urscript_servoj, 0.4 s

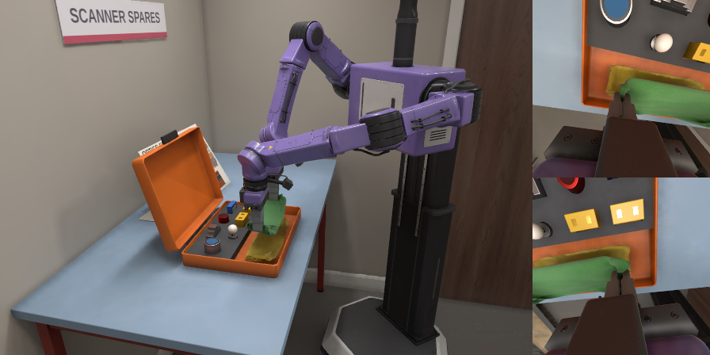R joints 133 -12 13 109 5 -25 63, 452 -118 915, 3 3 -100, -62 -78 -4, 7. L joints 86 12 73 61 -57 -86 35, 584 48 914, -3 -3 -100, -62 -78 4, 5. Torso joints 831. Base. Camera 979 974 1453, -39 -85 -36, -90 43 -2
servoj([2.3241, -0.2119, 0.2261, 1.8937, 0.0936, -0.4322, 1.1046]) # right
rq_move(236) # right
servoj([1.5095, 0.2011, 1.2662, 1.0629, -0.9868, -1.4977, 0.6067]) # left
rq_move(242) # left
set_torso([0.831])
set_base([0.000, 0.000, 0.0000])

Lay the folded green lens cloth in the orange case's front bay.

servoj([2.1257, -0.2631, 0.1824, 1.7882, 0.0756, -0.3210, 1.0871]) # right
rq_move(244) # right
servoj([1.3741, 0.1434, 1.2696, 0.9124, -1.0853, -1.4014, 0.4847]) # left
rq_move(255) # left
set_torso([0.832])
set_base([0.000, 0.000, -0.0005])
